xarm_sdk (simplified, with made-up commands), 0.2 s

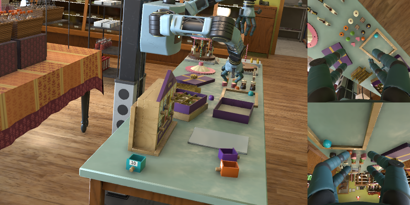R 397 125 100, -5 64 -77, -100 -8 0, 36, tips 19 -26 131, 19 26 131, -19 26 131, -19 -26 131. L 424 281 318, 0 0 -100, 64 -77 0, 54, tips 19 36 131, 19 -35 131, -19 -35 131, -19 36 131. Base. Camera 453 -1886 582, -21 92 -32, 96 25 9
right.set_servo_cartesian([397.5, 125.5, 99.8, -179.9, 39.8, -85.6])
right.set_gripper_position(277)
right.move_thumb(18.6, -26.4, 130.8)
right.move_index(18.6, 26.2, 130.8)
right.move_middle(-18.6, 26.5, 131.0)
right.move_ring(-18.6, -26.3, 130.9)
left.set_servo_cartesian([424.2, 280.7, 317.7, 179.8, -0.2, 39.7])
left.set_gripper_position(415)
left.move_thumb(18.6, 35.6, 131.2)
left.move_index(18.6, -35.1, 131.2)
left.move_middle(-18.6, -35.0, 131.2)
left.move_ring(-18.6, 35.5, 131.0)
base.move(0.0, 0.0, 0.0)

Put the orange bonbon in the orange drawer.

right.set_servo_cartesian([396.8, 124.7, 100.2, -179.9, 39.9, -85.5])
right.set_gripper_position(279)
right.move_thumb(18.6, -26.6, 130.9)
right.move_index(18.6, 26.5, 130.8)
right.move_middle(-18.6, 26.2, 131.0)
right.move_ring(-18.6, -26.6, 131.0)
left.set_servo_cartesian([423.7, 279.9, 318.1, 179.9, -0.3, 39.7])
left.set_gripper_position(413)
left.move_index(18.6, -35.0, 131.3)
left.move_middle(-18.6, -35.8, 131.3)
left.move_ring(-18.6, 35.8, 131.0)
base.move(0.2, 24.0, 0.0)
